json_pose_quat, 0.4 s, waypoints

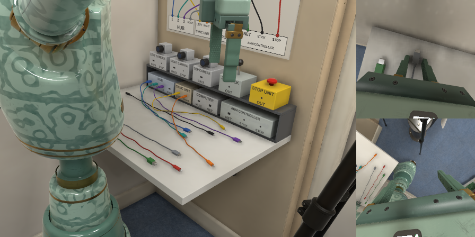R 349 -298 451, 0 0 -100, 0 -100 0, 110. L -67 600 16, -31 39 -87, 78 63 1, 33. Base. Camera 205 -860 611, 11 90 -43, 99 -10 4
{"right": {"position": [0.349, -0.298, 0.451], "rotation": [0.001, 1.000, 0.000, 0.001], "gripper": 0.110}, "left": {"position": [-0.067, 0.600, 0.016], "rotation": [0.231, -0.415, -0.872, -0.115], "gripper": 0.033}, "base": [0.000, 0.000, 0.000]}

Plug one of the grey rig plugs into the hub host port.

{"left": {"position": [-0.067, 0.600, 0.014], "rotation": [0.232, -0.415, -0.872, -0.116], "gripper": 0.000}}
